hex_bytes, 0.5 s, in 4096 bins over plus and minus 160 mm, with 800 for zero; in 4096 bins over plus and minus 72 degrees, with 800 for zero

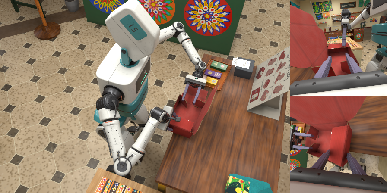R 134 1327 857, 36 86 36, -36 49 -79, 71. L 238 1316 1008, -37 19 -91, -93 -2 37, 58. Base. Camera 2233, -2 78 62, 100 2 0

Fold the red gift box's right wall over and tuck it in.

7F680280280680380772E7F283A80A7E97F57A7917800800800
